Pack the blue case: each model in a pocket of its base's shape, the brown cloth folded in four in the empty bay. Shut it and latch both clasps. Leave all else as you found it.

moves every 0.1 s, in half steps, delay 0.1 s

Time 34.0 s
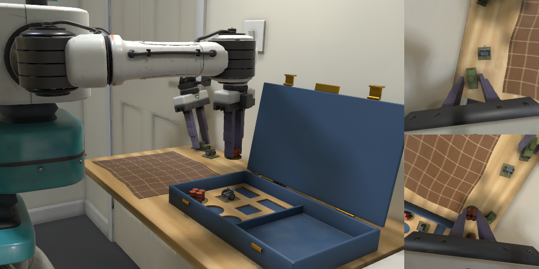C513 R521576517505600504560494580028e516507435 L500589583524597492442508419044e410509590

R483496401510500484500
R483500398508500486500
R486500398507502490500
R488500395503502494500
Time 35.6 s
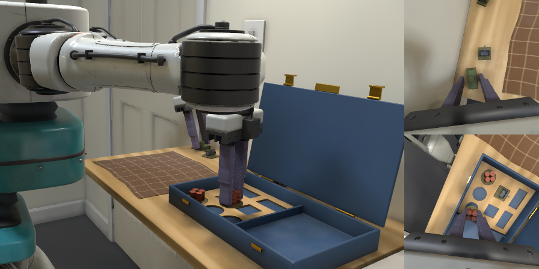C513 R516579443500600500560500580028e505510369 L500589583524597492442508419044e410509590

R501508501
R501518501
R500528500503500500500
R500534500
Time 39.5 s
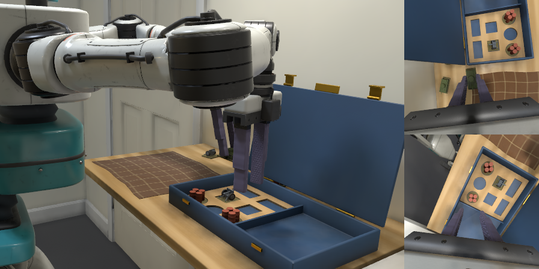C513 R523569438500600500560500580048e503508365 L520573502519597484420506441026e447501557

L534500407499504499500
L531506415500504497500
L522512438500504497500
L511520469
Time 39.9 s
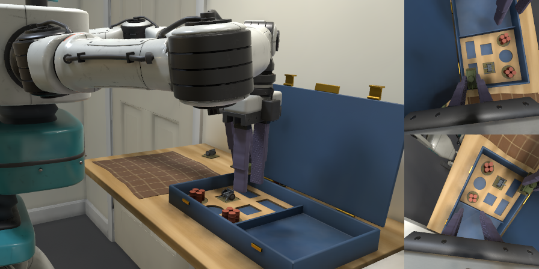C513 R523569437500600500560500580048e503508365 L527575483519597484418507443026e455503540

L504518493
L500508500
L500502500
hold
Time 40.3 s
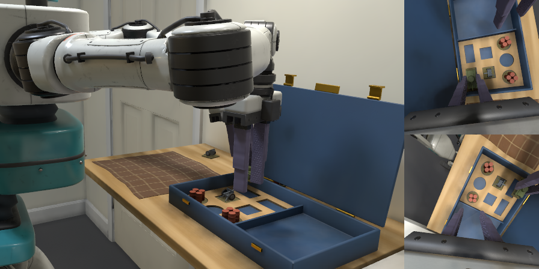C513 R523569438500600500560500580048e503508365 L527577482520597483418507443026e455504540

hold
L500508503
L501518501
L500530500501498499500
L500536500
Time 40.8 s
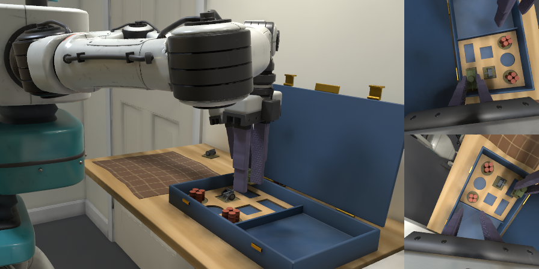C513 R523569438500600500560500580048e503508365 L527580482520597484418507443026e455506539

L500532500
L500522500
L500516500
L500512500
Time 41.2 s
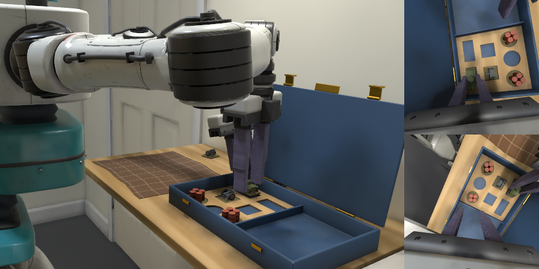C513 R523569438500600500560500580048e503508365 L527586482520597484418508443026e456509539

hold
hold
L500502500501500499510
hold
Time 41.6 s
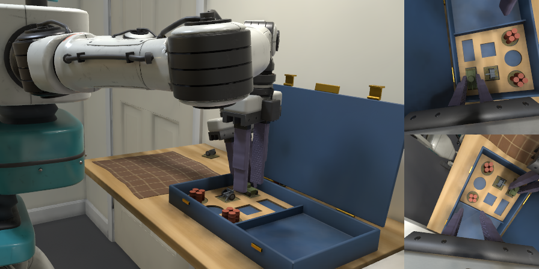C513 R523569438500600500560500580048e503508365 L527587482520597484418508443026e456510539

L500502500500500500500
hold
L500498500
L500488500
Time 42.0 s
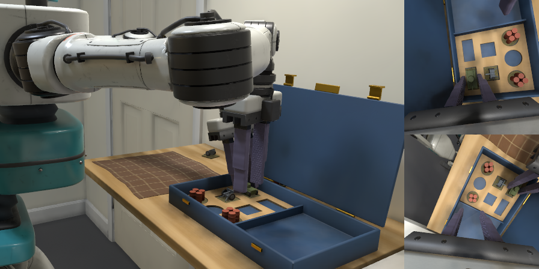C513 R523569438500600500560500580048e503508365 L527588482521597484418508443036e456510539

L497474503
L487456513501500501500
L472446526
L448458547503500506500
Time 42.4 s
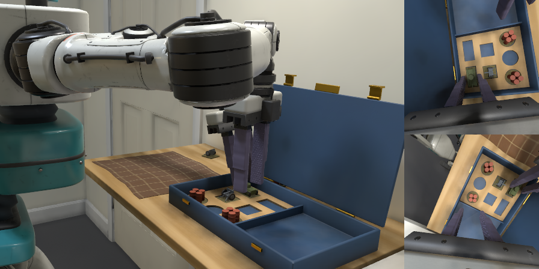C513 R523569437500600500560500580048e503508365 L525580484520597485418508443036e454504544

L429482565504500507503e465464569
L424496571504502507500e458470574
L421500574504502507500e455486574
L421502574506500508500e451490569
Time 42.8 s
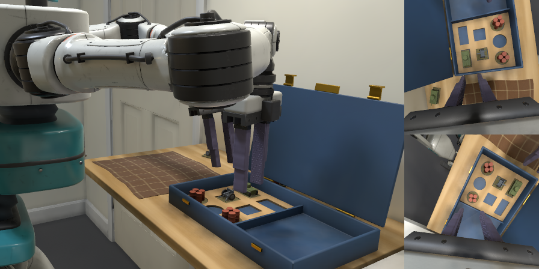C513 R523569438500600501560500580048e503508365 L510576498517598488418507443039e444498560

L421504574506500508500e446490565
L421502574506502508500e442488561
L421502574504502510500e439486555
L420504572504500510500e436492552
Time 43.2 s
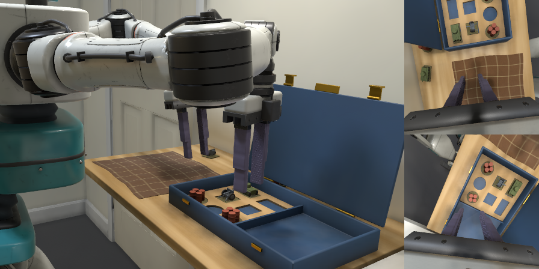C513 R523569438500600500560500580048e503508365 L493576514512599491417505444039e431495574

L420502572506500508503
L421502574506502508500
L421502574506502508504
L421502574506500508500
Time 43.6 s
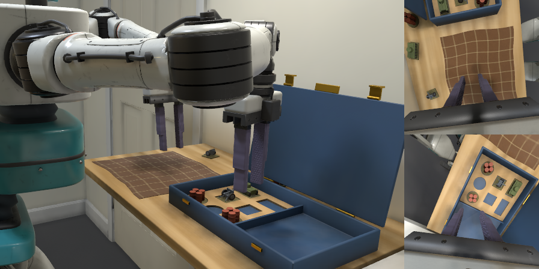C513 R523569438500600501560500580048e503508365 L475576530507600495417503445039e414495585

L421502574506500508504
L428502567506500508500e422502527
L438502560504500507500e432500517
L456502541503502506500
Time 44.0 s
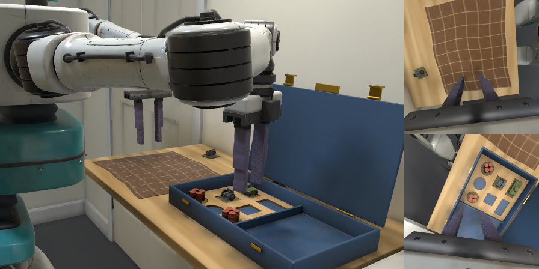C513 R523569438500600500560500580048e503508365 L459577545502600498417501445044e397496592

L472502526
L487500513503500503500
hold
hold
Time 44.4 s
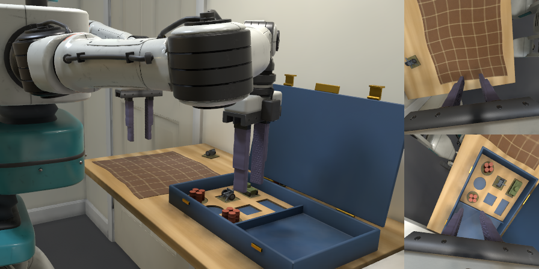C513 R523569438500600500560500580048e503508365 L453577550500600500416500446044e393496593

hold
L513500499499500499500
L528500494496498496500
L552500490490498493500
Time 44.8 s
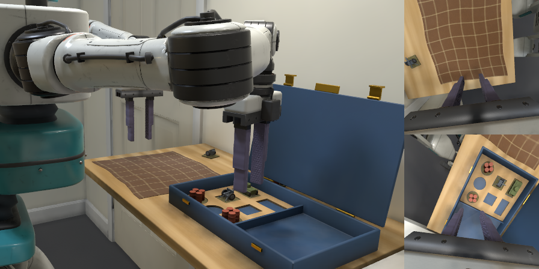C513 R523569438500600500560500580048e503508365 L455577550501600499416500445044e394496592

L576498486486498489503
L593498483484498487500
L603498479483496486505
L606498473482496484500
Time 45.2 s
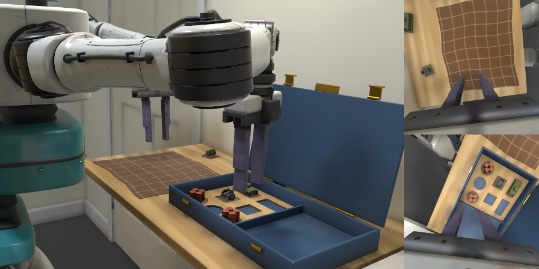C513 R523569438500600500560500580048e503508365 L473576547509599489417501444049e404499590

L606496467482496482500e549512484
L603496462482496482500e548514483
L600496453482496482500e552518479
L597496447480496483500
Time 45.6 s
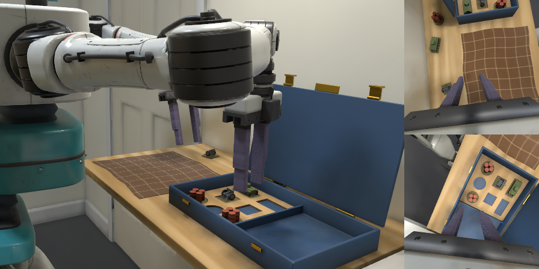C513 R523569438500600500560500580048e503508365 L496576539520595475419502441049e416502586

L596494443480496483500
L595496442483496483500
L595496442483496483500
L595494442482496482500
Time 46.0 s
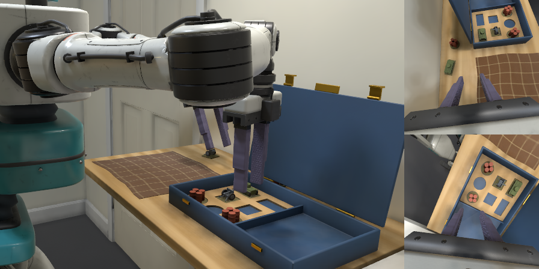C513 R523569438500600500560500580048e503508365 L517575526532587463421503439049e429509579

L593494443480496483500
L592494442482496484500
L592496442483496483500
L582506449484496484500
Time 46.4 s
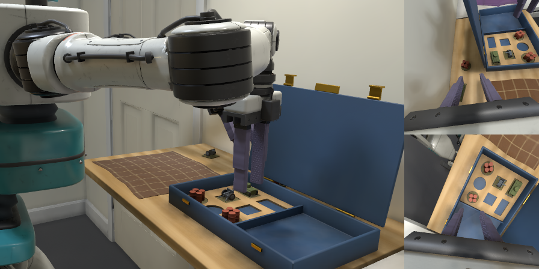C513 R523569438500600500560500580048e503508365 L538574513542577452423502436049e440517568

L566516462487496487500
L540520477
L514522491499498496500
L504514499
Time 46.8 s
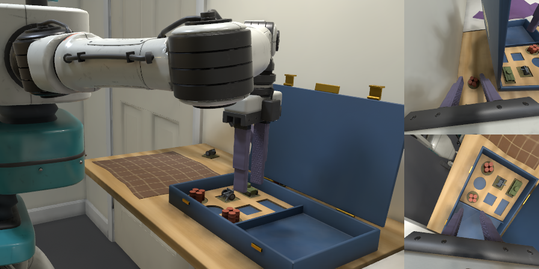C513 R523569438500600500560500580048e503508365 L550577506548570447424502435049e445523560

hold
hold
hold
L500510500
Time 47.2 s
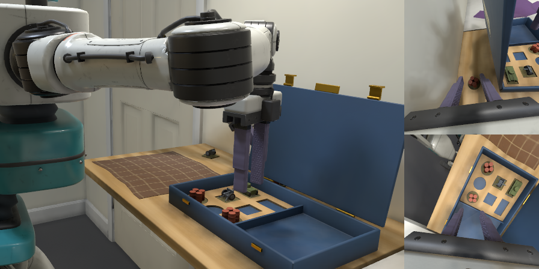C513 R523569438500600500560500580048e503508365 L550578506548570447424503435049e445524560

L499520499
L499532496499502499500
L500538494
L500534497
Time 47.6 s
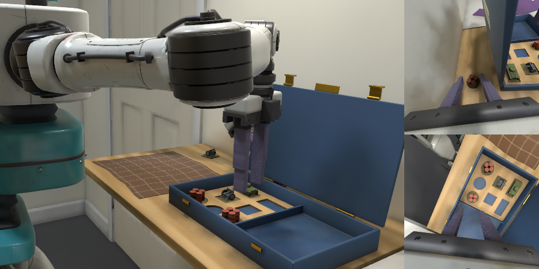C513 R523569438500600500560500580048e503508365 L550585505548569447424503435049e445528559

L500522500
hold
L500502500
hold
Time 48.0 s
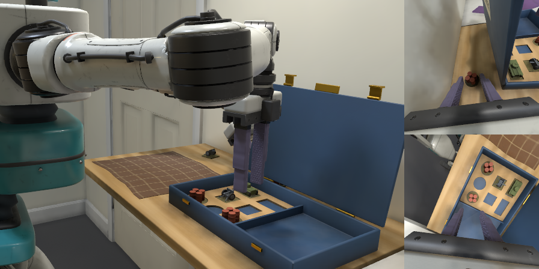C513 R523569438500600500560500580048e503508365 L550588505548569447424503435049e445530559

hold
L501500501500500500460
L500500500500500500460
L499500499500500500460
hold
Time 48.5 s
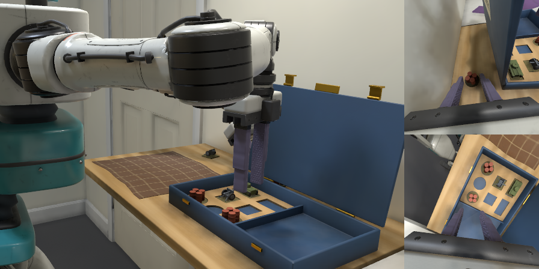C513 R523569438500600500560500580048e503508365 L550588505548569447424503435041e445530559

L501500501500500500460
hold
L500498500
L497490503
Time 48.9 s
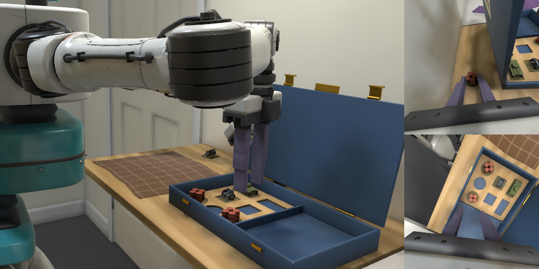C513 R523569438500600500560500580048e503508365 L550588505548569447424503435034e445529559

L494478508
L486462520
L473450530
L458450545499502501500e461464557
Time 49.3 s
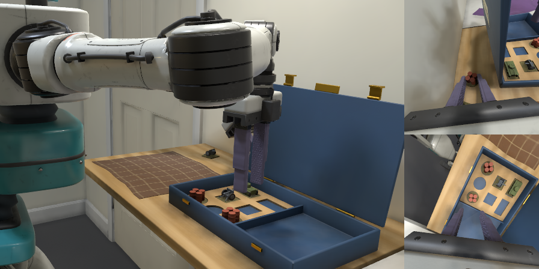C513 R523569438500600500560500580048e503508365 L546580510549569447424504435034e441525565

L439458550e446470565
L424468526499504501500
L415476489500506500500
L416484459501508501500
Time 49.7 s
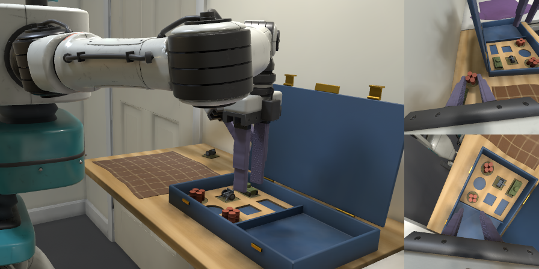C513 R523569438500600500560500580048e503508365 L531572515548569446423504436034e429519578

L423488441500510503500
L438494424499512501500
L449498412499512501500
L463500404500512500500
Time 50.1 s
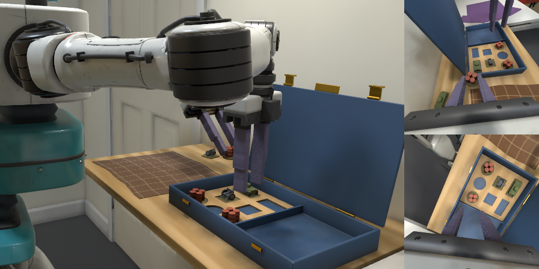C513 R523569438500600500560500580048e503508365 L516571499543569442418503443034e426515581

L476502402500512500500e540480472
L480502401499512501500e547482462
L480502401499510501500e545492460
L480504401500510500500
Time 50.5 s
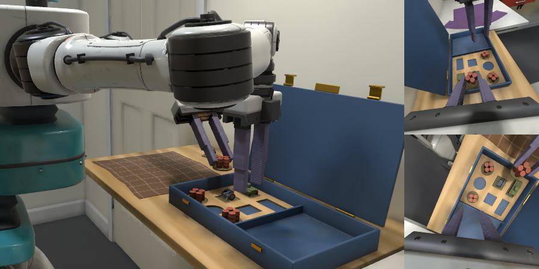C513 R523569438500600500560500580048e503508365 L511571477537570439414502450034e436512573

L480504404500510500500
L483508415500510500500
L487512431500508500500
L493518459499504499500
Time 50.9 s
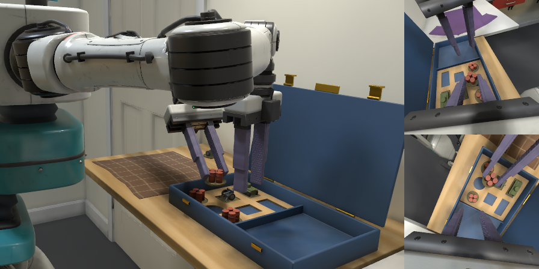C513 R523569438500600500560500580048e503508365 L508573458533570437410502456034e445512562

L496520484499502499500
L497512497
L500504500
hold
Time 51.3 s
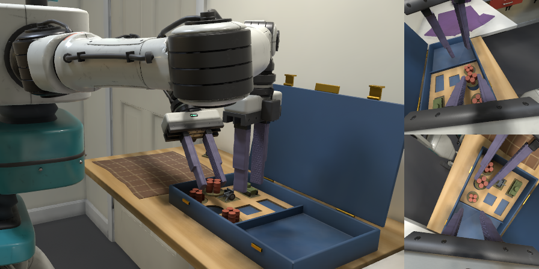C513 R523569438500600500560500580048e503508365 L507576456533570436410503457034e445514561

hold
L500508500
L500520500503500500500
L501532499
L501538499503500500500
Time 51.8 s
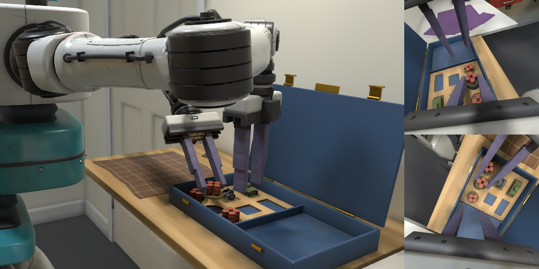C513 R523569438500600500560500580048e503508365 L507579456533570437410503457034e446515560

L500534500
L500522500
L499516501501500501500
L500512500
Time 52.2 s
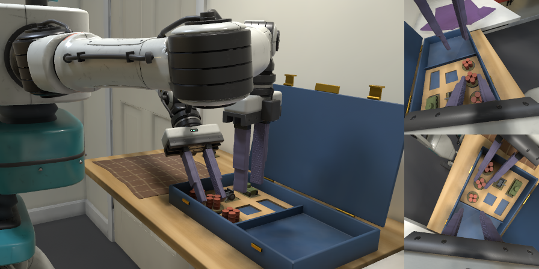C513 R523569438500600500560500580048e503508365 L507586456532571437410503457034e447518559

L500508500
hold
hold
L499504501501500501510
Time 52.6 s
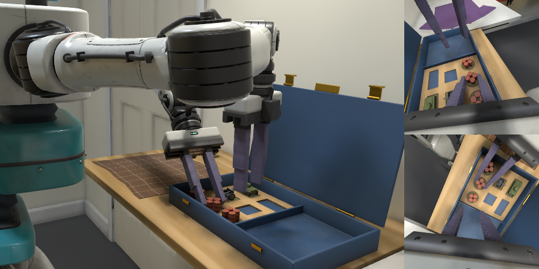C513 R523569438500600500560500580048e503508365 L507587456532571437410503457034e446519559

hold
hold
hold
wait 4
L496496499
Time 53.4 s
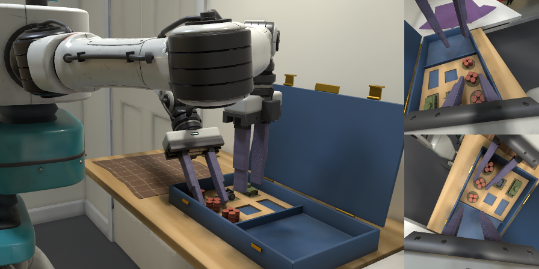C513 R523569438500600500560500580048e503508365 L508587456532571437410503457043e447519559

L497486500
R500498506500498500500 L496468507503500500500e497468508
R499498516500496497500 L489450520504498501500
R499494535500490497504 L476452541508498506500
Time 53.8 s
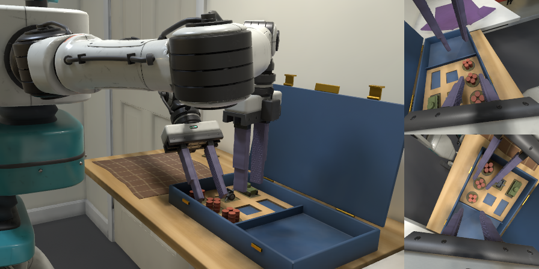C513 R523569439500600500559499581048e504508367 L506580458532572439410503456044e446513561

R497488559499482496500e533478549 L462468567513498510500
R496486578499478493509e540476568 L454488584517498511500
R495484591500474492500 L449498591518498513500
R493486598499470493514 L448504592518496513500
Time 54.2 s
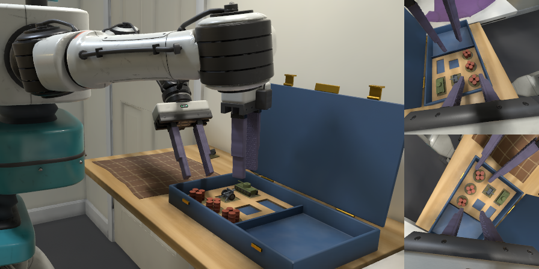C513 R522566455505600500545498590057e512504381 L496576475528581449411502455044e437504570

R495484599499470493500 L448504592520496511500
R495482599500470492504 L448504592520498511500
R495482599501470490500 L448504592520498514500
R495482599500470492505 L448504592520496514500e451474530
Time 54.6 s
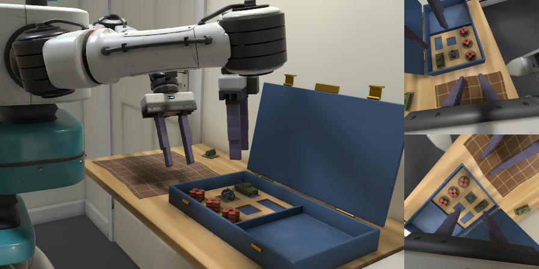C513 R521562477511599500522497597066e518501402 L485576495522590462412501452044e426499579

R495482599500470492500e503480593 L448504592518496513500e448474527
R495484599500470492505e496480592 L448504592518496513500
R496486600500470492500 L448502592520496514500
R506492599500470492503 L446502593521496513500
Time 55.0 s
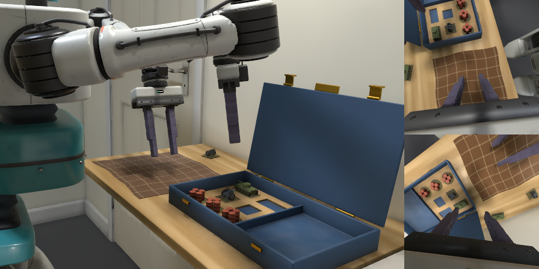C513 R520559500516599502499498600076e517497424 L473577515514596475414500449044e414494585

R519504598501472490500 L448502592521496513500
R536520589500474492500 L448502592520498514500
R551536576501478493500 L449500593518498513500e445488516
R560548565501482493500 L451500589518496513500
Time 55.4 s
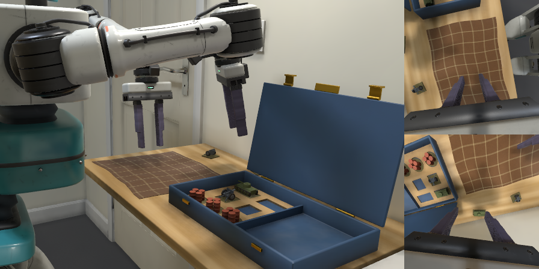C513 R527562520521598505479499598079e513499441 L462577536506599489415500447044e401492590

R565552556500484494500 L456500578517496511500
R558556544501486496500 L466502559514498508500
R542558528501490496500 L477502540508498506500
R525552514 L489500520506498503500
